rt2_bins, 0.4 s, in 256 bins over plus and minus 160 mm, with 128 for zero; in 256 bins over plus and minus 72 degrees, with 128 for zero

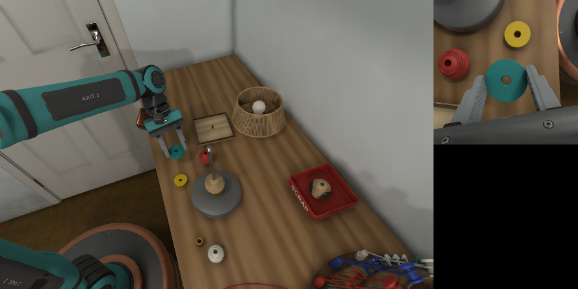R 398 302 877, 18 -43 -89, -92 -39 0, 50. Camera 518 -183 1441, 2 65 -76, 99 -12 -7

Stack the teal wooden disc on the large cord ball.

0 149 102 196 128 128 128 151
